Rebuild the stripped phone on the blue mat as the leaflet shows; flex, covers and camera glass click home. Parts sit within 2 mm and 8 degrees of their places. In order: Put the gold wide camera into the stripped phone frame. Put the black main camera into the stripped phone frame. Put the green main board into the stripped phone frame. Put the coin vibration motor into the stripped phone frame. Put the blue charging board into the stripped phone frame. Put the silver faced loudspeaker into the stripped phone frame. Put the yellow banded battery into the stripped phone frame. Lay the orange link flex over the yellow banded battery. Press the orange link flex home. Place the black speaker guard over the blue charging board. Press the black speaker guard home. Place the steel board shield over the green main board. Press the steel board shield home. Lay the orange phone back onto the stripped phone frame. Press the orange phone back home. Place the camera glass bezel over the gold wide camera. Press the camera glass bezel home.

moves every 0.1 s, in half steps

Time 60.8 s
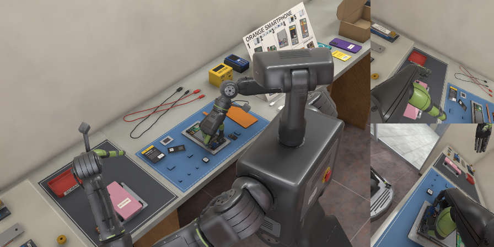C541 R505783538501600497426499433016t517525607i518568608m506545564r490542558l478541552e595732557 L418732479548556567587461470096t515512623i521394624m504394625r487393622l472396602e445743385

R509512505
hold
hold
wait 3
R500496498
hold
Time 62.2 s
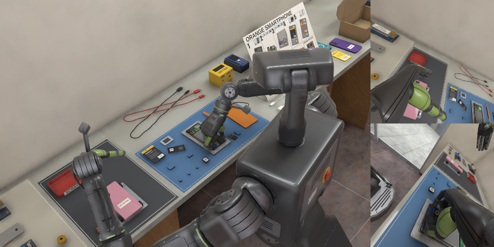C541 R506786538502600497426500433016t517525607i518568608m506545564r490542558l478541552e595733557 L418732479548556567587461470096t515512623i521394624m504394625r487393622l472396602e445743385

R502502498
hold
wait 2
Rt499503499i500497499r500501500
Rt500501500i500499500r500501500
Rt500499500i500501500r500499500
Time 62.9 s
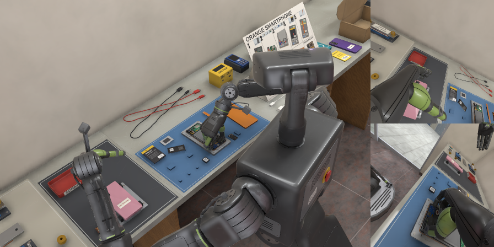C541 R506786538502600497426500433016t517525607i517568608m506545564r490542558l478541552e595733557 L418732479548556567587461470096t515512623i521394624m504394625r487393622l472396602e444743386

Rt500496500i500503500r500499500
Rt500495500i500505500
R502500500
Rt499497500i499504500
Rt499498500
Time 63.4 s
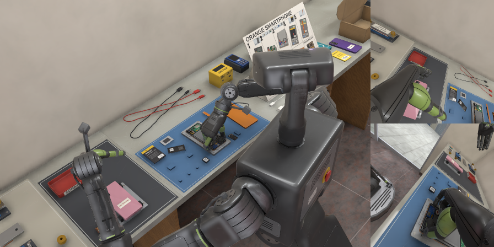C541 R506786538502600497426499433023t516520606i517573607m506545564r490541558l478541552e595733557 L418732479548556567587461470096t515512623i521394624m504394625r487393622l472396602e444743386

Rt499498501
R500496498t500499501i500502501
R500492498i500502501
R500486498t500501500
R502484500m500499504r500500502l500499502
R502488500i500499500m500500506l500500503
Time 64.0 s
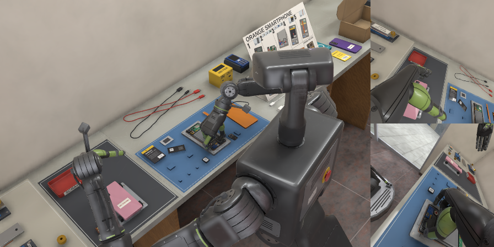C541 R506784538502600497426499433024t516520607i517575608m506544565r490541558l478541552e595732557 L418732479548556567587461470096t515512623i521394624m504394625r487393622l472396602e444743386

R502494498m500500506r500499506l500499503
Rm500500506
Rm500499504r500499504l501498504
Ri500499499m500499503r500500503l501499505
R502494498t501503499i500497499m500499500r500500501l501499503
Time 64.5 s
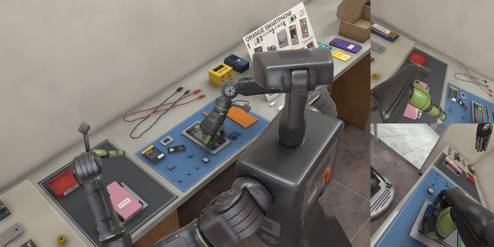C541 R506783538502600497426499433023t516521607i517573608m506543574r490540564l479539558e595732557 L418732479548556567587461470096t515512623i521394624m504394625r487393622l472396602e445743385

R502488498500502500500t501501500i500499500m500500501r500500502l500500502
R499482494500516500500t500503499i500498499m500500499r500501500l500500499
R497480488500532500500t500499500i500500501m500500501r500500501l500500501
R492480481500546500500t500501500
R490482475500556500500t500499500m500500501l500500501
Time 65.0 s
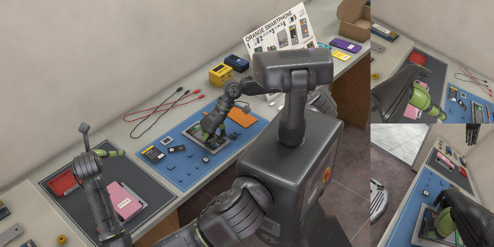C541 R505780536502600497413500450020t517522606i517572608m506543574r490540566l479539560e598730557 L418732479548556567587461470096t515512623i521394624m504394625r487393622l472396602e444743385

R487486469502564500500
R487490465502570500500i500500499
R485494465500574500500
R483498467500578500500
R481502470502578500500
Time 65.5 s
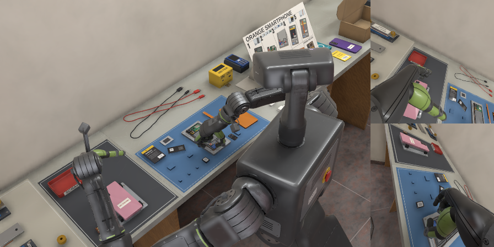C541 R500778528500600498401500514020t517522606i517572607m506543574r490540566l478539560e594736556 L418732479548556567587461470096t515512623i521394624m504394625r487393622l472396602e444743386

R481506472502576498500
R486512475502570498500e415562474
R490516479502562498500
R493516487502552498500
R497516492500542498500
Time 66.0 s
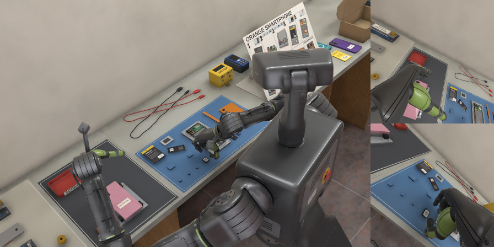C541 R496781522500600500427500568020t516522606i517572607m506543574r490540566l478539560e575751549 L418732479548556567587461470096t515512623i521394624m504394625r487393622l472396602e444743386

R500512496500524498500
R502508498
hold
R502500500
hold
hold
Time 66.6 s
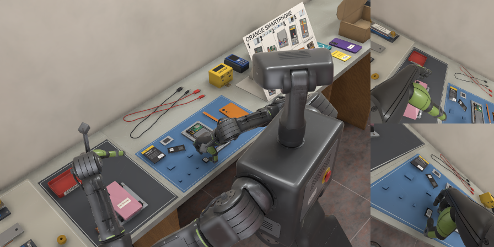C541 R496784521501600500435501576020t516522606i517572607m506543574r490540566l478539560e572754546 L418732479548556567587461470096t515512623i521394624m504394625r487393622l472396602e444743386

hold
hold
hold
R504498502
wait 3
R502508500500498500500
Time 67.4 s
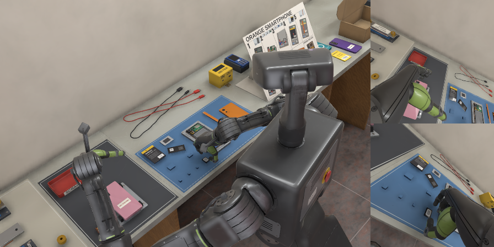C541 R496784521501600500435501576020t516522606i517572607m506543574r490540566l478539560e572754546 L418732479548556567587461470096t515512623i521394624m504394625r487393622l472396602e444743386

R502514500
R502514500500498500500
R502510500
R502508500
hold
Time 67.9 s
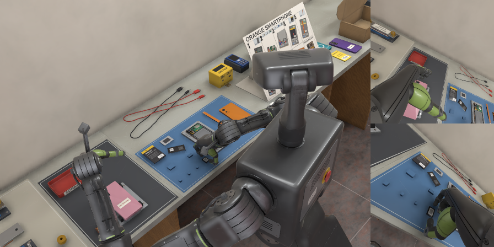C541 R496787521501600500433501575020t516522606i517572607m506543574r490540566l478539560e574755546 L418732479548556567587461470096t515512623i521394624m504394625r487393622l472396602e444743386

hold
Rt501505500i501495500
Rt501506500i500498500
R502500500t500503499i500497499m500500498r500500498l501500498
Rt500507500i500496500m500501500r500501500l501500500
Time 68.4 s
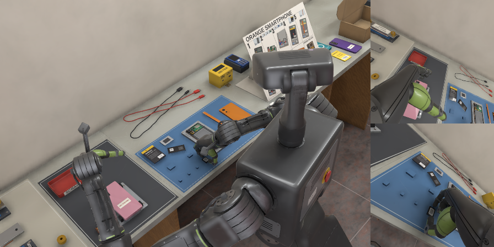C541 R496788521501600500433501575014t517527606i517569607m506543574r490540566l479539560e574755546 L418732479548556567587461470096t515512623i521394624m504394625r487393622l472396602e444743386

Rr500501500
Rt500501501i500496501m500500501r500500501l500500501
hold
Rt500498499i500498499m500500499r500500499l500500499
Rt501502498i501496498m500500497r500500497l500500497
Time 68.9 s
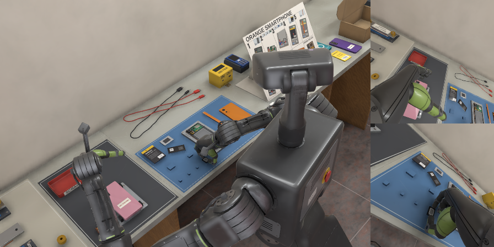C541 R496788521501600500434501575010t517529607i518564608m506543574r490540566l479539560e574755546 L418732479548556567587461470096t515512623i521394624m504394625r487393622l472396602e444743386

R502494498l501500497
R502492498m500500497r500500497
R500486500t500503499m500500497r500500497l501501497
R500484500i500496499m500500497
R502482500t499503499m500500497r500500497
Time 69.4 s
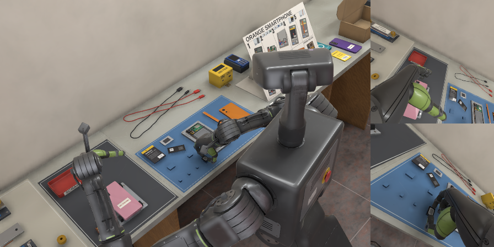C541 R496785521501600500434501575010t518529606i518564607m506544569r490540561l479540555e573754546 L418732479548556567587461470096t515512623i521394624m504394625r487393622l472396602e444743386

R502482500m500500497r500500497l500500498
R502486500
Rm500500497r500501498l500501498
hold
hold
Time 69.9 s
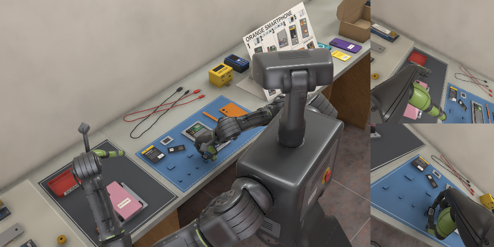C541 R496783521501600500434501575010t517529607i518564608m506544565r490541558l479541553e572754547 L418732479548556567587461470096t515512623i521394624m504394625r487393622l472396602e444743386

R507490505m500501499r499501499
R511480513
R520476526e526476520
R530480541498502502500e546468524
R537486557498504504500e569464526
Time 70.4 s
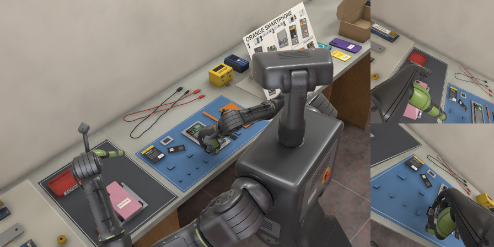C541 R499779526501600500434501575010t517529607i518564608m506545564r490542557l479541552e578749550 L418732479548556567587461470096t515512623i521394624m504394625r487393622l472396602e444743386

R544496566498504502500e582460523
R544504564496504502500e584458514
R539512557496504502500e575460507
R528518544498504502500
R519520530498502502500
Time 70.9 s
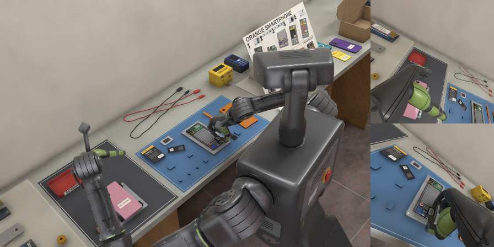C541 R510781543498600497437501578010t517529607i518564608m506545564r490542557l479541552e598739554 L418732479548556567587461470096t515512623i521394624m504394625r487393622l472396602e444743386

R511518515
R506512503
R502504500
hold
hold
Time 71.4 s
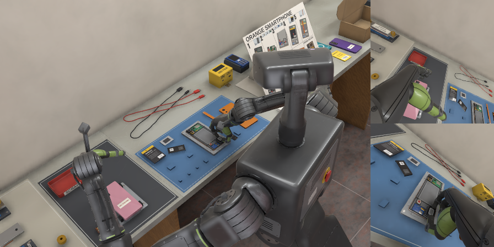C541 R512784545498600496437501578010t517529607i518564608m506545564r490542557l479541552e601738553 L418732479548556567587461470096t515512623i521394624m504394625r487393622l472396602e444743386

R502502498
R500506498502502500500
R500508498
R502506498
hold
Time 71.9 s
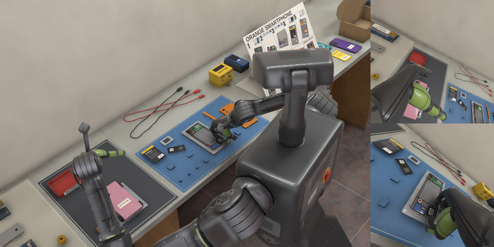C541 R512786545498600497438501578010t517529607i518564608m506545564r490542557l479541552e601739553 L418732479548556567587461470096t515512623i521394624m504394625r487393622l472396602e444743386

R502498500
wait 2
Rt500501499i501498499
Rt500499500i500499500
Rt500498500i500502500
Rt499495500i499505500
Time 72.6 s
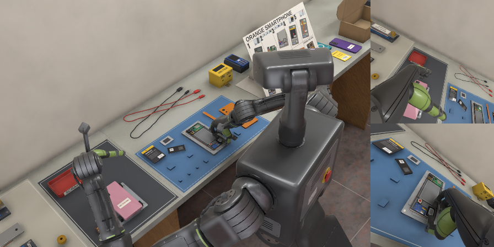C541 R512786545498600497438501578011t517528606i518564608m506545564r490542557l479541552e601739553 L418732479548556567587461470096t515512623i521394624m504394625r487393622l472396602e444743386

Ri499506500m500500501r500500501l500500501
Rm500499505r500500503l500499504
Rt500499500m500499507r500500504
Rm500499505l501499504
R500496498r500500502l500500501
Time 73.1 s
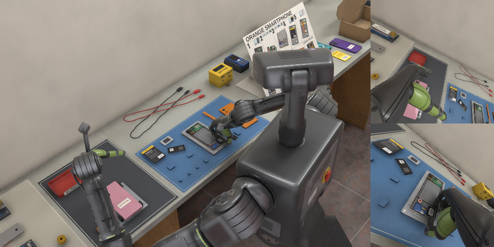C541 R512786545498600497438501578017t517524606i517570608m506544569r490541561l478540556e601739553 L418732479548556567587461470096t515512623i521394624m504394625r487393622l472396602e444743386

R502492498l500500501
R502484500m500500502r500500502l500500501
R502474500m500500503
R502468498r500500502l500500501
R502464498m500500502r500500502l500500501
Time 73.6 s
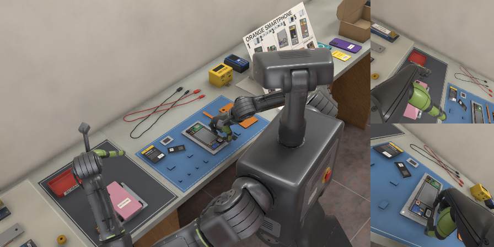C541 R512781545498600497438501578017t517524606i517570608m506543573r490541564l478540558e601738554 L418732479548556567587461470096t515512623i521394624m504394625r487393622l472396602e444743386

R502470500
Rr500499501l501500501
Rr500499501
hold
Rl500499501
Rt500500501i500501502m500500501
Rt501494509i500508511m499501512
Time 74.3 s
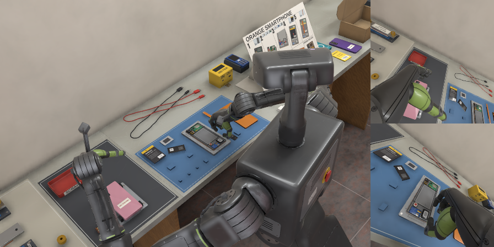C541 R512777545498600497438501578018t517524607i517570608m506543574r490540566l478539560e600737554 L418732479548556567587461470096t515512623i521394624m504394625r487393622l472396602e444743386

Rt501482517i501522517m498514535
Rt500470516i505530514m499537547
Rt501471508i506523506m501558538
Rt498481500i506510500m502544517
Rt498492498i503505499m501530503
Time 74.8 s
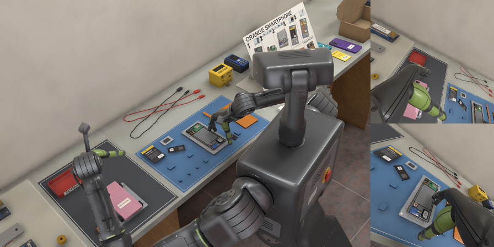C541 R512777545498600497438501578092t518491624i522602625m506594626r490540566l478539560e600737554 L418732479548556567587461470096t515512623i521394624m504394625r487393622l472396602e444743386

hold
hold
hold
R492490497t499505501i500493501m500495499
R481482494t499511501i500485501m500489499
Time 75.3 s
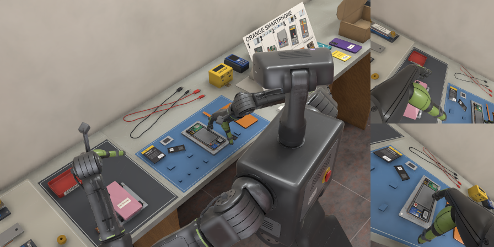C541 R511777545498600497438501578096t515489623i523604625m506605626r490540566l478539560e599737554 L418732479548556567587461470096t515512623i521394624m504394625r487393622l472396602e444743386

R463482491t500514501m500489500
R447484491502498500500t500505501i500501500m500499500
R430488486t500506500i500499500m500497500r500500499l501500499
R418490481502498500500t500503500i500498500m500495500r500500501l501500500
R408492480t500502499i500496500m500495500r500500501
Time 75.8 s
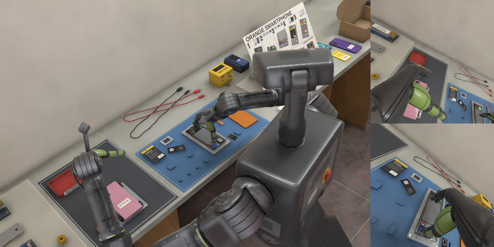C541 R494773542498600498437501577075t515503625i523592626m506594625r490540566l479539559e580744553 L418732479548556567587461470096t515512623i521394624m504394625r487393622l472396602e444743386

R406494481502498500500i501500500m500499500r500500501e396510483
R404496479504498500500t500505500i500497500m500497500r500500498l500500499e400502481
R404498479t500503500i500499500m500498500r500500499l500500499
R404502481502498500500t500507501i500497500m500496500r500500498l500501498
R406506481t500498500i500501500m501500500r500500501l500500501
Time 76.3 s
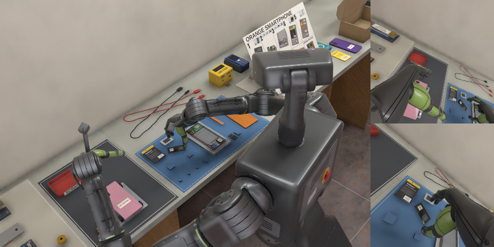C541 R470773538500600500436500577069t515506624i524590626m506590625r490540565l479539559e552745547 L418732479548556567587461470096t515512623i521394624m504394625r487393622l472396602e444743385

R412508482502498502500t500497500
R422510483502498502500i500501500
R439514488502498502500
R455516490
R473516494
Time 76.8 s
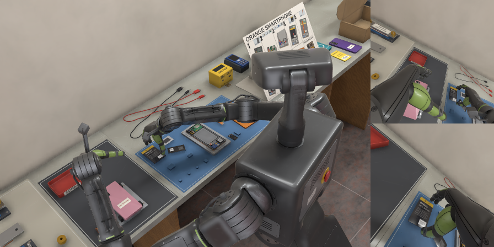C541 R449777534500600501434499575071t515504625i524590626m507590625r490540566l479539560e536744538 L417732479548556567587461470096t515512623i521394624m504394625r487393622l472396602e444743385

R488512499
R498508500
hold
hold
hold
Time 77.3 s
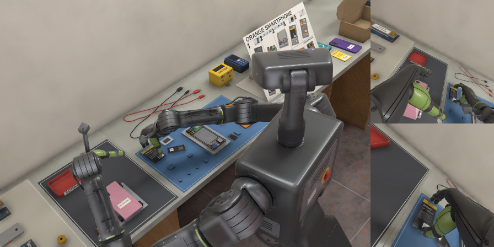C541 R446779533500600502434499575071t515504625i524590626m507590625r490540566l479539560e535745537 L418732479548556567587461470096t515512623i521394624m504394625r487393622l472396602e444743385

R502504502
R502512502
R502514500
R502510500
R502508502
